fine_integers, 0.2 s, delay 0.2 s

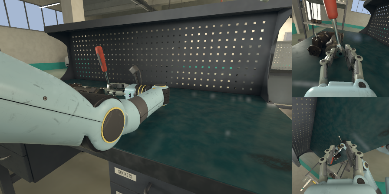R 700 -24 370, 28 40 -87, -69 -55 -47, 34. L 659 452 73, -1 100 -1, 99 1 11, 26. Head 26 16. Camera 167 41 214, 87 42 -27, 44 -90 0
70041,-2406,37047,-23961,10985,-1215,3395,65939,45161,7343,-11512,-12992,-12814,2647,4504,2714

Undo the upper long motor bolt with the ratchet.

70007,-2434,37074,-23959,10983,-1224,3394,65919,45333,7460,-14835,-6205,-6159,1783,4505,2718
